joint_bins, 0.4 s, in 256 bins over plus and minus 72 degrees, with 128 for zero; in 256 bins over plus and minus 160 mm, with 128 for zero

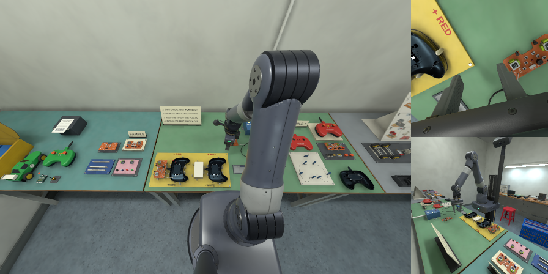R joints -4 36 106 0 38 -74, 432 28 85, -1 0 -100, 98 -20 -1, 52. Torso joints 525. Base. Head 0 54. Camera 14 154 740, 58 0 -81, 0 -100 0

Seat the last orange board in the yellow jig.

134 135 114 128 135 177 120 128 128 128 128 128 128
